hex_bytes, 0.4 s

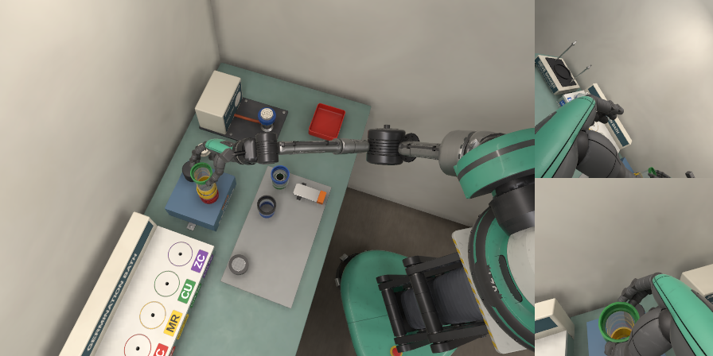R -174 960 434, -52 77 -38, -59 0 81, 51, tips 15 12 124, 24 78 125, 6 79 125, -10 42 56, -22 42 51. L 121 746 -61, -46 2 89, 88 -13 46, 96, tips 15 12 123, 21 -106 124, 4 -106 125, -13 -107 122, -28 -104 102. Camera 1199, 0 92 40, 100 0 0

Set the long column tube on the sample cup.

77F8198AA8008008009E37EF8017FF800800800800800800800800800800800800800800800800800800000800800800800800800800800800800800800800800800
